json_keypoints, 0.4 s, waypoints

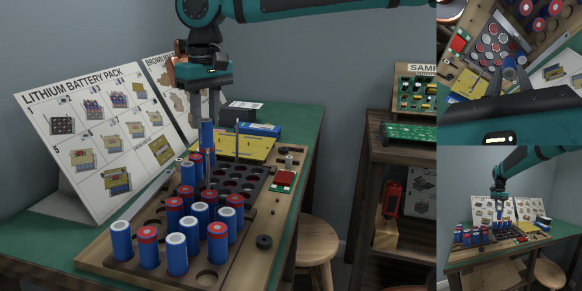R 620 112 993, 0 0 -100, 46 89 0, 31. Camera 289 711 1217, 42 -83 -38, -90 -45 -1
{"arm": {"points": [619.8, 111.6, 1112.8, 607.9, 89.4, 992.7, 631.5, 134.8, 992.9]}}

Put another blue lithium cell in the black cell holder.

{"arm": {"points": [626.1, 11.9, 1084.8, 617.2, -8.3, 964.9, 634.1, 32.2, 964.8]}}
